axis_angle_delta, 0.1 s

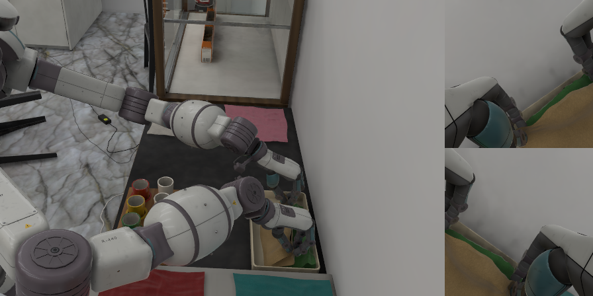R 882 -404 65, 20 -4 -98, 96 -16 21, 0, tips 21 43 153, 28 61 154, 6 59 154. L 922 -222 64, 19 -6 -98, -93 30 -20, 0, tips 23 -50 152, 31 -69 154, 6 -65 153. Base. Camera 483 -1104 927, 21 79 -58, 97 -22 5

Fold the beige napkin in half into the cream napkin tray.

right position: 1.0 -0.2 -0.7; rotation: -0.17 -0.99 0.00 2.3; gripper: 0.0; thumb: 0.3 2.6 -0.9; index: 0.1 -1.8 -0.8; middle: 0.1 -0.8 -0.4
left position: 0.9 -0.3 -0.7; rotation: -0.29 -0.96 -0.01 2.3; thumb: 0.1 -2.2 -0.9; index: -0.1 1.7 -0.7; middle: 0.0 0.6 -0.3
base: 0.0 0.0 0.0
